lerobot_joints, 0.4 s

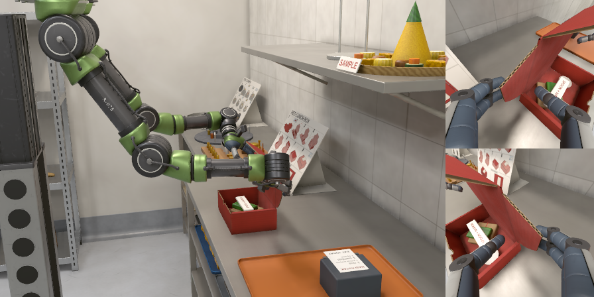R joints 12 26 63 62 -106 17, 670 -145 1018, 50 63 -60, 77 -63 -2, 48, tips 0 -33 145, 12 33 146, -12 32 146. L joints 11 26 63 62 -106 16, 673 138 1019, 50 -63 -60, -78 -62 1, 48, tips 0 33 145, 12 -32 147, -12 -32 146. Torso joints 773. Base. Camera 209 -1582 1571, 19 94 -27, 98 -21 -3
{"right_j1.pos": 11.6, "right_j2.pos": 26.0, "right_j3.pos": 63.1, "right_j4.pos": 62.1, "right_j5.pos": -106.4, "right_j6.pos": 16.7, "right_grip.pos": 38, "right_thumb_x.pos": 0.0, "right_thumb_y.pos": -33.0, "right_thumb_z.pos": 145.4, "right_index_x.pos": 11.5, "right_index_y.pos": 32.5, "right_index_z.pos": 146.3, "right_middle_x.pos": -11.5, "right_middle_y.pos": 32.2, "right_middle_z.pos": 146.5, "left_j1.pos": 10.8, "left_j2.pos": 26.5, "left_j3.pos": 62.7, "left_j4.pos": 61.6, "left_j5.pos": -106.2, "left_j6.pos": 16.2, "left_grip.pos": 38, "left_thumb_x.pos": 0.0, "left_thumb_y.pos": 33.2, "left_thumb_z.pos": 145.3, "left_index_x.pos": 11.5, "left_index_y.pos": -32.2, "left_index_z.pos": 146.7, "left_middle_x.pos": -11.5, "left_middle_y.pos": -32.3, "left_middle_z.pos": 146.4, "t1.pos": 773.3, "forward.pos": 0.0, "left.pos": 0.0, "turn_left.pos": 0.0}

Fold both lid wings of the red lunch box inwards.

{"right_j1.pos": 11.1, "right_j2.pos": 23.2, "right_j3.pos": 67.5, "right_j4.pos": 62.9, "right_j5.pos": -103.7, "right_j6.pos": 20.1, "right_grip.pos": 28, "right_thumb_x.pos": 0.0, "right_thumb_y.pos": -25.6, "right_thumb_z.pos": 145.4, "right_index_x.pos": 11.5, "right_index_y.pos": 25.8, "right_index_z.pos": 146.3, "right_middle_x.pos": -11.5, "right_middle_y.pos": 25.3, "right_middle_z.pos": 146.5, "left_j1.pos": 10.3, "left_j2.pos": 23.7, "left_j3.pos": 67.0, "left_j4.pos": 62.5, "left_j5.pos": -103.6, "left_j6.pos": 19.6, "left_grip.pos": 28, "left_thumb_x.pos": 0.0, "left_thumb_y.pos": 26.0, "left_thumb_z.pos": 145.3, "left_index_x.pos": 11.5, "left_index_y.pos": -24.9, "left_index_z.pos": 146.7, "left_middle_x.pos": -11.5, "left_middle_y.pos": -25.6, "left_middle_z.pos": 146.4, "t1.pos": 773.3, "forward.pos": 0.0, "left.pos": 0.0, "turn_left.pos": 0.0}
